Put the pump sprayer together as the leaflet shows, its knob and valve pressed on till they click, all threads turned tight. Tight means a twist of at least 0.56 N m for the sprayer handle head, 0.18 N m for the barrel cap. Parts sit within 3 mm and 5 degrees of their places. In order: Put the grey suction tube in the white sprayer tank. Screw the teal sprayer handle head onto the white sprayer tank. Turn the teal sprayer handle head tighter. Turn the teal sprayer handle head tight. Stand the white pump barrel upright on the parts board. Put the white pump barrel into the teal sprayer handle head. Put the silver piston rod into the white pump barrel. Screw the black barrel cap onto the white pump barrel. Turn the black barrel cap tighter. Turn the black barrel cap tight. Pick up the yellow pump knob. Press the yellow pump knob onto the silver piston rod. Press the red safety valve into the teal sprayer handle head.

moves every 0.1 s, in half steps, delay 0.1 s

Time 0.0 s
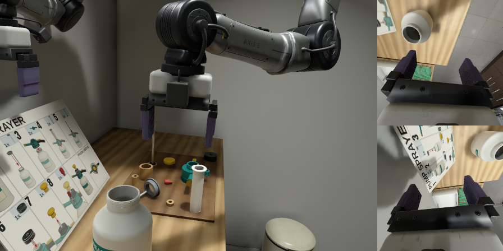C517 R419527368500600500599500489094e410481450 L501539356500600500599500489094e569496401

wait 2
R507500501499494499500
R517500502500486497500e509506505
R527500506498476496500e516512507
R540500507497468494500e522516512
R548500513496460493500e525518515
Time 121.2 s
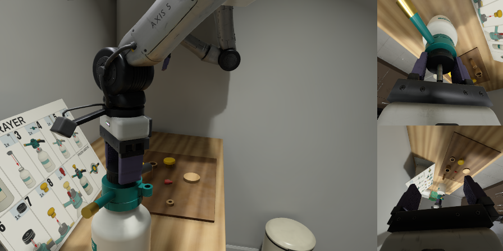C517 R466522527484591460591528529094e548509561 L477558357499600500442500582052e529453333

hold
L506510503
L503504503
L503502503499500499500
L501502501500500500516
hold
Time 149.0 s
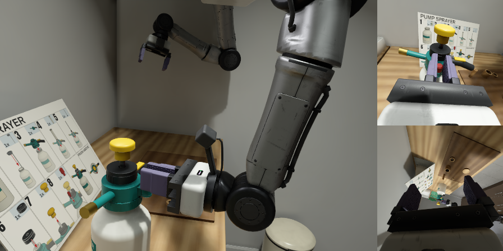C517 R466522527484591461591528529094e548509561 L487556354404499529529500596015e544476348

L500506500
L501502499
L501500499
L501498499
hold
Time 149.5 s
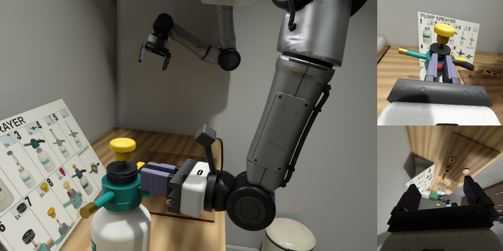C517 R466522527484591461591528529094e548509561 L487556354404500528528500596015e545475347

hold
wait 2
L500502500
hold
L500502500500500500513
hold
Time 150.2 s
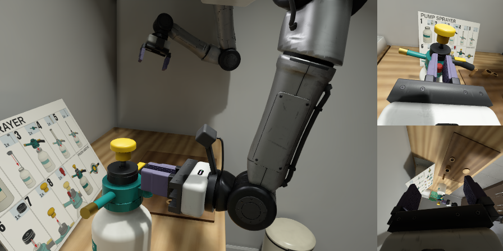C517 R466522527484591461591528529094e548509561 L488556353404500528528500596015e545475347

hold
hold
hold
hold
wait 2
L511498497
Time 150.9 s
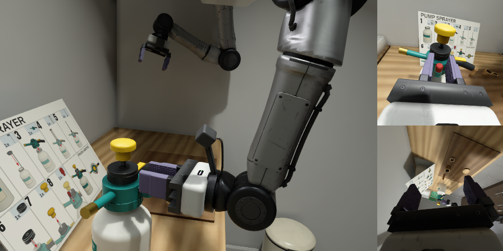C517 R466522527484591461591528529094e548509561 L488556353404500528528500596028e545475347

L527496492
L550490484
L569482480
L580464476
L580444476
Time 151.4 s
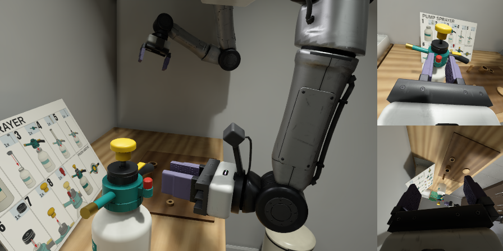C517 R466522527484591461591528529094e548509561 L499553350404501528528500596028e548472346

L570436478
L557440483
L539456487
L524472492
L510486498
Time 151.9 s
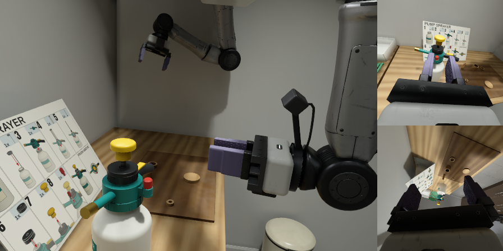C517 R466522527484591461591528529094e548509561 L515538345404501528528500596028e552457339

L503496500
hold
hold
hold
hold
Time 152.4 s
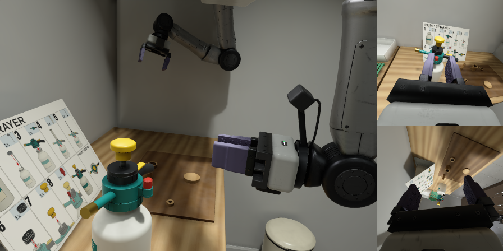C517 R466522527484591461591528529094e548509561 L516538345404500528528500596028e552457339

hold
hold
hold
hold
hold
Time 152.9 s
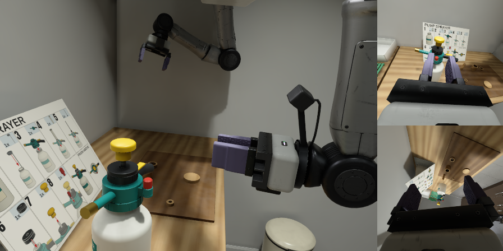C517 R466522527484591461591528529094e548509561 L516538345404500528528500596028e552457339

done
